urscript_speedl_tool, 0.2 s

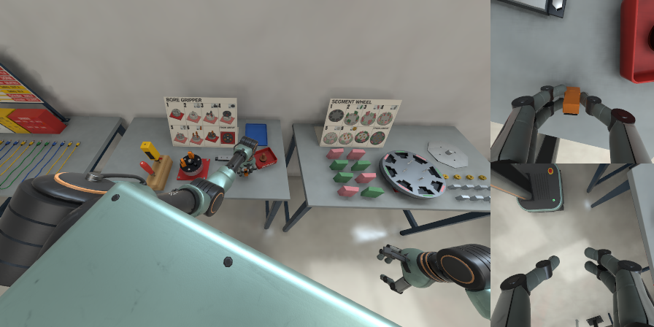R 438 609 13, -1 100 1, 43 0 90, 37, tips 0 -28 145, 12 26 147, -12 26 147. L 2 791 467, -4 100 -1, 98 5 18, 17, tips 0 17 145, 12 -16 146, -12 -16 147. Base. Camera 830, 0 83 56, 100 0 0

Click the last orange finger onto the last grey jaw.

speedl(in_tool([0.000, 0.000, 0.000, 0.00, 0.00, 0.00]), a=5) # right
rq_move(181) # right
set_thumb([0.000, 0.000, 0.000]) # right
set_index([0.000, 0.000, 0.000]) # right
set_middle([0.000, 0.000, 0.000]) # right
speedl(in_tool([0.050, -0.177, -0.067, -0.02, -0.02, -0.53]), a=5) # left
rq_move(251) # left
set_thumb([0.000, 0.000, 0.000]) # left
set_index([0.000, 0.000, 0.000]) # left
set_middle([0.000, 0.000, 0.000]) # left
set_base([0.000, 0.000, 0.00])
